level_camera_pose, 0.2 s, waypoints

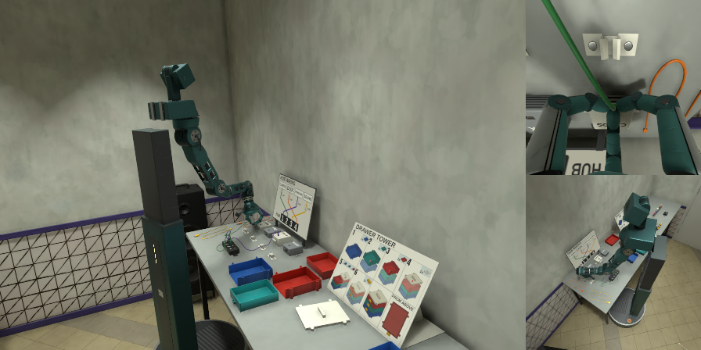R -89 799 2075, 25 96 10, 11 -13 99, 4, tips 0 -13 136, 12 7 136, -4 2 130. Base. Camera 825, -1 23 97, 100 6 0
R478700769525596510511487599004t500500500i500500500m500500500 B500500500

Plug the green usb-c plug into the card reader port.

R480699770533593514509482598000t500505496i492496495m499501501
